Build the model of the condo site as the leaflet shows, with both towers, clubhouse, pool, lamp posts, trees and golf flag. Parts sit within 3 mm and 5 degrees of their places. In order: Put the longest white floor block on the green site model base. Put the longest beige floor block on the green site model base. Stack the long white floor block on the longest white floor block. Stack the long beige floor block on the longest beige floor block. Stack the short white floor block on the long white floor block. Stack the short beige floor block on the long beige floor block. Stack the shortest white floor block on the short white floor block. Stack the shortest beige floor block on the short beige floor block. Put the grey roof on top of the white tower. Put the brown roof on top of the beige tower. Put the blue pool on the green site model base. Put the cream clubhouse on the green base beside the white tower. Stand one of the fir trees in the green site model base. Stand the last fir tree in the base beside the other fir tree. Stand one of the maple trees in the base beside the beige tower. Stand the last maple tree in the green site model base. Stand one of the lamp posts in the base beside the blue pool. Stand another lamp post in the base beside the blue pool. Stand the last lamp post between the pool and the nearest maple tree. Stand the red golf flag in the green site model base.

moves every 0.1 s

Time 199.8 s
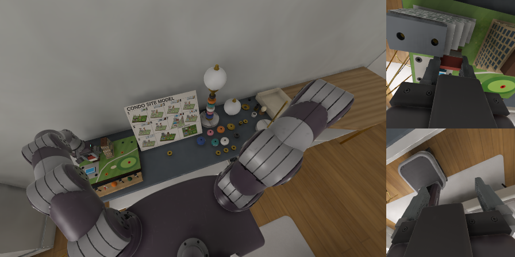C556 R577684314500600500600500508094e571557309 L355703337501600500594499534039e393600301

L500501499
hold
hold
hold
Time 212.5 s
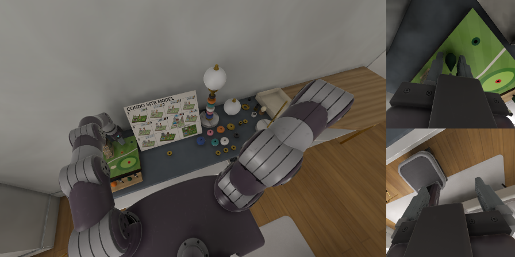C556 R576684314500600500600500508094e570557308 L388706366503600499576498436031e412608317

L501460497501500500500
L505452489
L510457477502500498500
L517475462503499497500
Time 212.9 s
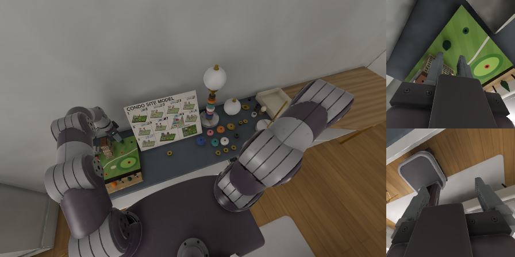C556 R576684314500600500600500508094e570557308 L390689361503600502577499436031e413587313

L523495449504499496500
L525505443503499497500
L525507441501499499500
L524508440496499503500
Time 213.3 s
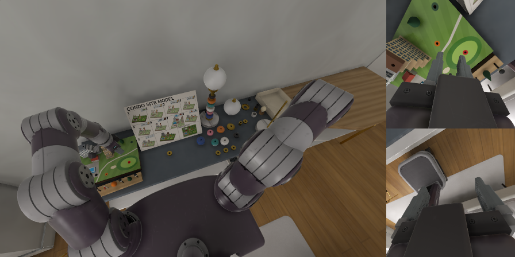C556 R576684314500600500600500508094e570557309 L400689339506600507578500437031e415573303

L523508440494499505500
L523507447499499501500
L522505453505500495500
L518504459508500491500
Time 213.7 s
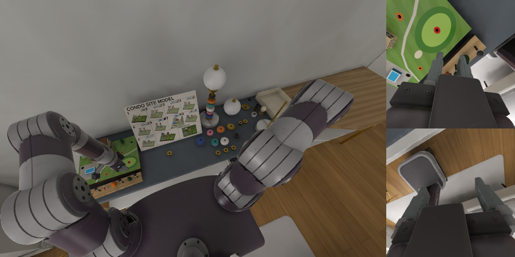C556 R576684314500600500600500508094e570557308 L410692317505600507578500438031e419569294

L515504468511500490500
L511503479510500492500
L507502490505500496500
hold
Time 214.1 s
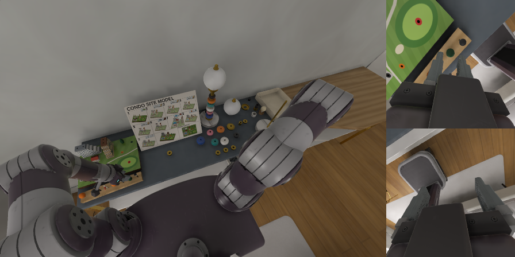C556 R576684315500600500600500508094e570557309 L415693309515597521579501438031e422573278

L500500500500500499500
hold
hold
L500503499
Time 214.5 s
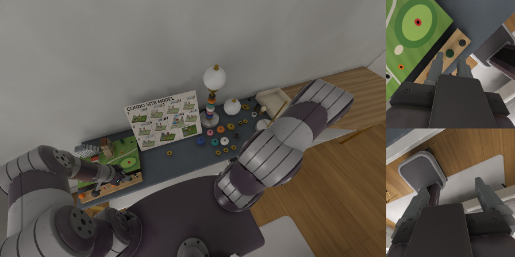C556 R576684314500600500600500508094e570557309 L415693308516597521579500438031e422573277

L501507499
L500513500e497510505
L500518499e495514507
L500519499e495516507
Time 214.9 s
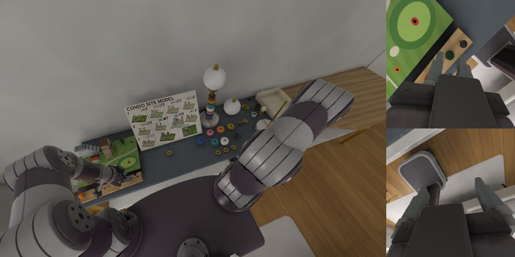C556 R576683314500600500600500508094e570556309 L415698308516597520579500438031e420577279

L500518499e495515506
L500515499e495513505
L499511500
L499507500
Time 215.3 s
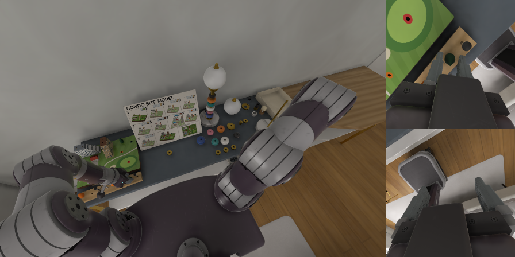C556 R576682314500600500600500508094e570555309 L415704308516597520579500438031e419582281

L500504499
hold
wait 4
L500500500
hold
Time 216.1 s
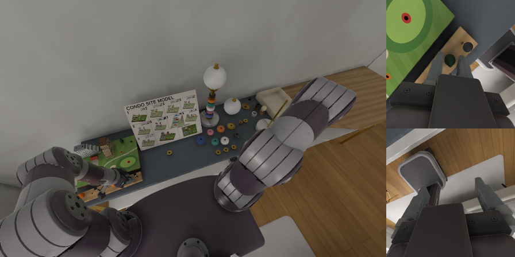C556 R576682314500600500600500508094e570555309 L415705308516597521579500438031e419583281

L500500500
hold
hold
L499499500500500500470
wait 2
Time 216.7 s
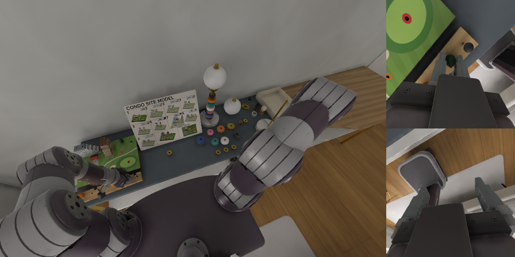C556 R576682314500600500600500508094e570555309 L415705308516597521579500438021e418583281

L500500499
L500498499
L500495499
L500490500
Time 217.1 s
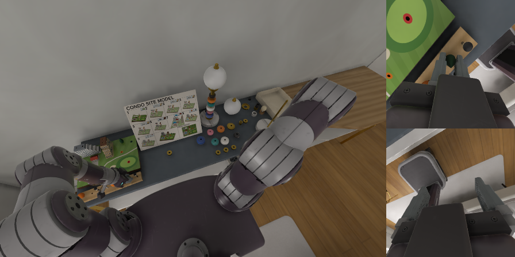C556 R576682314500600500600500508094e570555309 L415704308516597521579500438021e419582281

L500486500
L499482504497499502500
L496478513492498506500
L494482518491498507500
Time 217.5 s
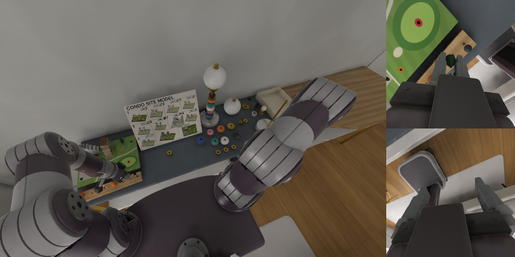C556 R576682315500600500600500508094e570555309 L414696312510599514580500440021e419574286

L495492518493498505500
L495498516495498503500
L495499515495498503500
L495499515496498503500
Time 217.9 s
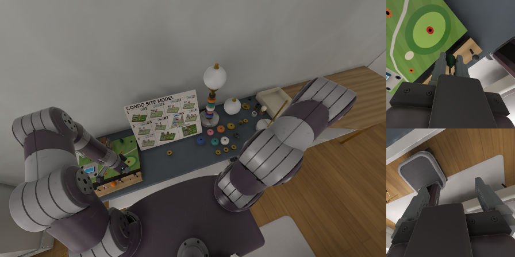C556 R576682314500600500600500508094e570555309 L412695318505600505582499442021e417569301

L495499516496499503500
L496498518496499503500
L494499526498497503500
L490499543500495502500
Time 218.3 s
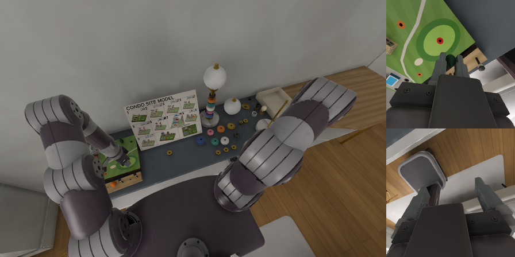C556 R576682314500600500600500508094e570555308 L409695328501600500583499445021e417569311

L488497555505494498500
L489497560511493494500
L489497561515493492500
L488496560516494493500
